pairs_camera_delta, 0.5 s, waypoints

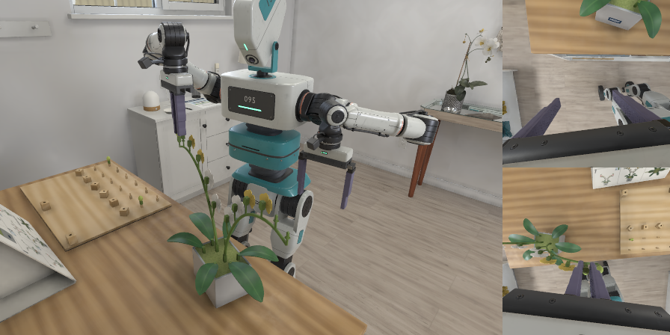R -209 -110 951, -1 91 40, -53 -35 77, 16. L 212 88 975, -2 90 43, -82 -26 50, 128. Base. Camera 713, 2 -90 -43

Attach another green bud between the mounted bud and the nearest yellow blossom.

R: position x=+0 y=+4 z=+2 rotation rx=+0.3 ry=+0.2 rz=-0.4 grip=+10 | base forward=+0 left=+0 turn_left=+0.0
